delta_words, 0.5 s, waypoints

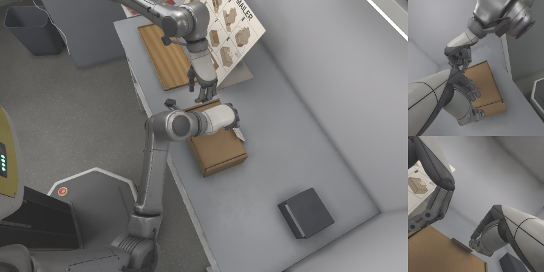R 142 671 358, 40 90 17, 83 -43 36, 0, tips 17 41 134, 19 55 135, 7 47 74, -11 44 66. L 40 681 467, -14 99 -6, -59 -3 81, 27, tips 15 -29 134, 25 -72 136, 6 -72 135, -11 -73 131. Base. Camera 1622, 9 90 42, 100 -10 0

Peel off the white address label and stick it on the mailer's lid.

R right 19 down 16 away 8 tipnear 1 cw 1 tipleft 2 open 13t498489501i498514501m500500506r500499505 L right 0 open 1t500500499i500500500m500500500r500500500 B500500500
